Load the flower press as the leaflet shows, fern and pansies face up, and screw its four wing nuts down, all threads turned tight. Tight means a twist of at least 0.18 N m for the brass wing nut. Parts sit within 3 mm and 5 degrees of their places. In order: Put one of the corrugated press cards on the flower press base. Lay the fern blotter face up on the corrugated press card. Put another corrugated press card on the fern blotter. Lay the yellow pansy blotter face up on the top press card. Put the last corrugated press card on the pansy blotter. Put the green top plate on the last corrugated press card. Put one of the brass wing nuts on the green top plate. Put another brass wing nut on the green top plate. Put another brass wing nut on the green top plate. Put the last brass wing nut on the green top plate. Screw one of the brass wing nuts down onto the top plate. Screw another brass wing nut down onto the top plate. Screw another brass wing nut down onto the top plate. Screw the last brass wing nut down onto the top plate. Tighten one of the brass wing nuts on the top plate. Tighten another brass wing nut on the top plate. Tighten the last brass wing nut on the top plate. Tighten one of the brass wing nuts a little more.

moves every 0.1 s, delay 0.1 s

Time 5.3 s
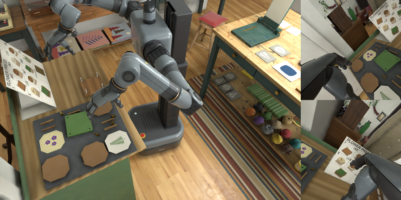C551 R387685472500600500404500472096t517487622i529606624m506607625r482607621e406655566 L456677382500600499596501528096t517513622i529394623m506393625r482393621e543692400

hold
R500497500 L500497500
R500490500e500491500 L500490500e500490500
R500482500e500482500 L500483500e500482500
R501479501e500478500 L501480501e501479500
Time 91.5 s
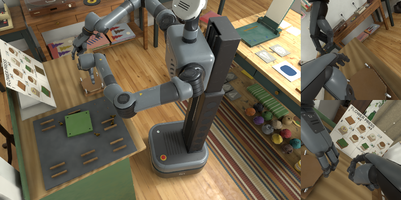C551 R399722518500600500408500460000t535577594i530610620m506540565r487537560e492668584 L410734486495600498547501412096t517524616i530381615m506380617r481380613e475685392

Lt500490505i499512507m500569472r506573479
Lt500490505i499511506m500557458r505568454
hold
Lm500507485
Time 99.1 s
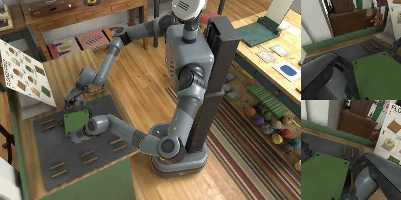C551 R397748433506596471401501483047t516503622i527589623m506543575r487540567e460700533 L409750395485590540590496543043t513494624i527413625m506457573r487459565e520695346

R503473523495497498500 L500465536497500500500
R503487536495496497500i500499501e509492538 L502479550497499499500e475503512
R503498545496496497500i500498501e514493543 L503491559498498499500e471510517
R503500547497496498500e517492542 L503496562500498500500e470515521
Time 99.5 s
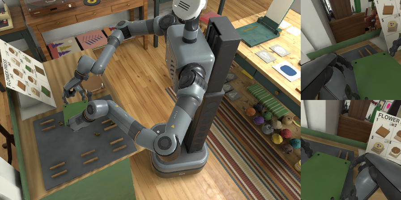C551 R397738441508594467402502480047t517504622i528590623m506543575r487540567e462696545 L410738403485592535589497545043t513494624i527413625m506456573r487459565e514692348

R504500547498496499500e519491539 L504497562501498501500e470517525
R504499546499495499500e520489536 L505498561501499501500e470516528
R504499546499495499500i500498500e520487533 L505497560501499501500e469514532
R504499545499496499500e521486530 L504498560501498501500e469512534
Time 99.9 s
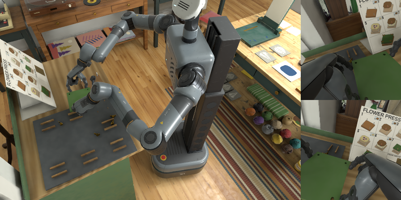C551 R398738467511593465403503476046t517504622i528590624m506543575r487540567e470692563 L411737429485593533587496550043t513493624i527412625m506456573r487459565e502698358

R503500545499496499500t506500500e521485527 L504498560501498501500e470511537
R503500546499495499500t506501500i500497500e522484524 L504497561501498502500e471509541
R503500543e520485520 L504498557501498502500e475507540
R504502536499496500500e516487515 L504500550501499501500
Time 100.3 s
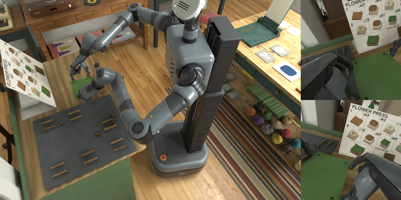C551 R398738486513593466404503471047t517503622i528590624m506543575r487540567e480685575 L413737449484593532584496553043t512493624i527412625m506456573r487459565e490703372

R504505524t506502501i500497501 L503503537501500501500
R503508511 L501505524
R503508500 L500506513
R503504495500498499500t505502500i500497500 L500502507501501501500
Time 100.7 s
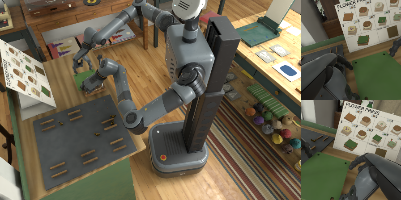C551 R398740502514593466405502468046t518504623i527589624m506543575r487540567e486681580 L414739466482593531583497556043t512493624i527412625m506456573r487459565e484705383

R504501493
R504500493499499499500t505502500
R504501494 L500498506
R505501495t505503500 L501498507
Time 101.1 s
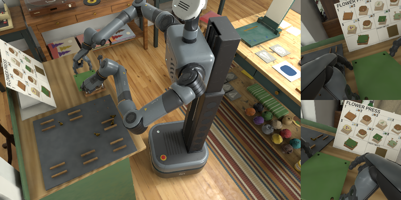C551 R398741502514593467405503468046t518504623i527590624m506543575r487540567e486681580 L414740466482593531582497557043t512493624i527412625m506456573r487459565e484706384

R506501495 L503498507501501500500
R507501495499498499500i500496500 L504498508
R508501496 L505498508501501500500
R508501496498498498500t504503501 L505499508501500500500
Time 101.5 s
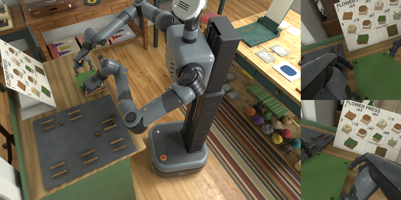C551 R399741503515593467405503467046t518504623i527590624m506543575r487540567e486681580 L415740467482593531582497557043t512493624i527412625m506456573r487459565e484706385

R508502496t504504501 L505499508
R508502496498498499500 L505498508500501499500
R508501495498498499500 L505498508500501499500
R508501495 L505498508501500500500
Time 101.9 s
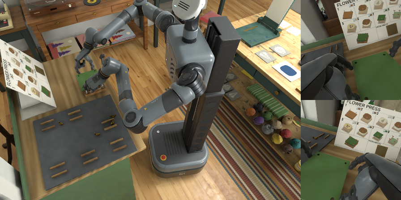C551 R400742504516593466406504467045t517505623i527590624m506543575r487540567e488681581 L417740468482594531582497558043t512493624i527412625m506456573r487459565e484706386

R508501496499498499500 L505498508501500500500
R507502495 L503500507
R505504494499498499500t505502500 L501502506
R504506493 L500503505
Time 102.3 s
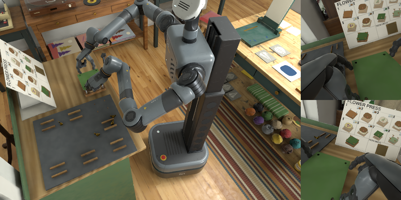C551 R402742505517592466406505466044t517505623i527589624m506543575r487540567e489680582 L420740469483594529581496559043t512493624i527412625m506456573r487459565e484707387

R503506493 L500503505
R504506493i500495500 L500504505
R504507494 L500505505
R504507494t505501500 L499504505
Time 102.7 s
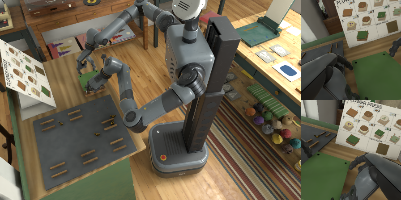C551 R402745505518592466406505466044t517505623i527589624m506543575r487540567e488681582 L420743469483594529581496559043t512493624i527412625m506456573r487459565e484708387

R504507494 L499504505
R504506493 L500504505e499498501
R504506493 L500504505
R504506494i500496501 L499503505
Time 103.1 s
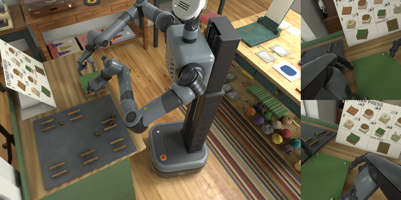C551 R402747505518592466406505466044t517505623i527589624m506543575r487540567e488682581 L420745469484594529581496559043t512493624i527412625m506456573r487459565e484708387

R504505494 L499503505
R504503493
hold
R504501493
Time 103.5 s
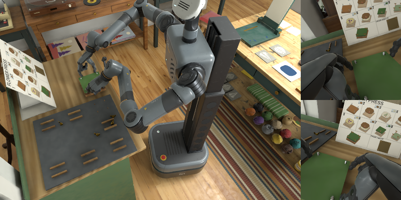C551 R402749505518592466406505466044t517505623i527588624m506543575r487540567e488683581 L420747469484594529581496559043t512494624i527412625m506456573r487459565e485708387

Ri500497500
hold
Rt505502501
Rt503501499i500496497 L500499505t504499500i499506500m500500501r500500501
R502501496t501504492i500492489 L501499502t505491500i499513500m500500499r500500499
R500500500t500510485i499488485 L503498499t505481499i498522498m500500497r500500497
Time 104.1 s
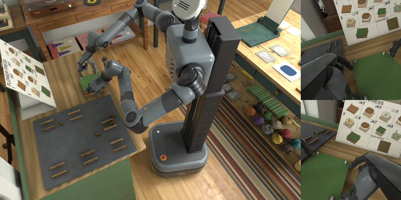C551 R403749505518592466406505466044t517505622i527588623m506543575r487540567e488683581 L420747469483594529581496559043t512494624i527413625m506457573r487459565e485709387

R498499505499499500500t500507493i499489488 L504498495t505474497i498528495
R496497509t499497504i499490494 L505497491t503478496i499519496m500500497r500500497
R497491506t499490511i499490499 L504490493t500512501i501485502m500500504r500500504
R499483500t500505503i500497499m500500499r500500499 L501482496t499520502
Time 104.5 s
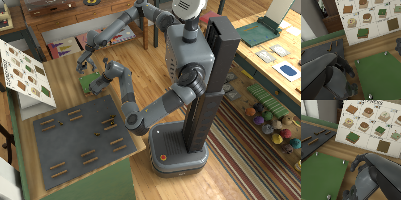C551 R402749507518592465407505465030t517512614i527575609m506543575r487540567e488683581 L421746468483594530581496558006t518470621i525439621m506456570r487459562e486709384

R501486497500499500500t501503493i500499500m500501500r500500499 L500484497
R501494498t501509486i500498500r500500499
Rt500507489r500500501 L500499500
Rt500509494r500500501
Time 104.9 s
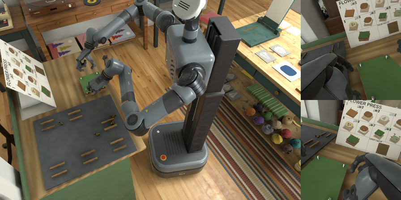C551 R402744506519592465407505464025t518515611i526569609m506544575r487540566e488681582 L422741466483594531582496558036t517490624i527418625m506456575r487459567e486707383

Rt500509498 L500500500
Rt500502499i499495498m500499499r500500499
Rt500506498i499490496m500500497r500500497
R501499498t500501500i500501500m500499500r500500499 L500498499
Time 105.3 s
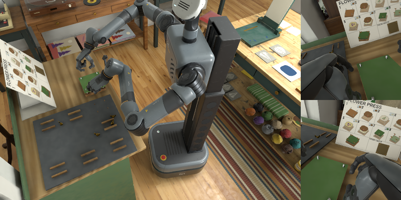C551 R402744506519592465407505464015t517523607i526565608m506544575r487540566e488681582 L422741466483594530582496558037t516490623i527418625m506456575r487459567e486707383

R504493486501497501500i500504502m500500501r500500501 L500487491499502500500
R508486471502493503500t500500501 L499475480498505499500
R512488454504489505500 L499476460496509498500
R516495440505486505500 L498484443494513498500e523479453
